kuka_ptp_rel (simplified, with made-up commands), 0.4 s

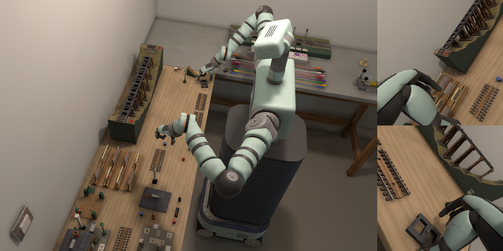R joints 23 103 -62 130 26 -26 78, 331 -372 38, 0 0 -100, 96 28 0, 39, tips 13 4 105, 13 75 105, 5 37 62. L joints 55 90 -43 131 92 -75 68, 428 261 232, 0 0 -100, -97 26 0, 39, tips 13 -4 104, 13 -74 105, 5 -36 62. Torso joints 296. Base. Camera 248 1134 1394, 6 -64 -76, -98 -18 7

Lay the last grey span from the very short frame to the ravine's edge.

R: PTP_REL {A1 0.56, A2 -1.73, A3 -2.16, A4 -1.20, A5 -3.72, A6 -0.13, A7 2.35}
R: GRIP(34.0)
R: SET_thumb({thumb_x 0.0, thumb_y 2.7, thumb_z 0.0})
R: SET_index({index_x 0.0, index_y -5.2, index_z 0.0})
L: PTP_REL {A1 0.07, A2 0.02, A3 0.03, A4 -0.01, A5 0.10, A6 -0.05, A7 0.00}
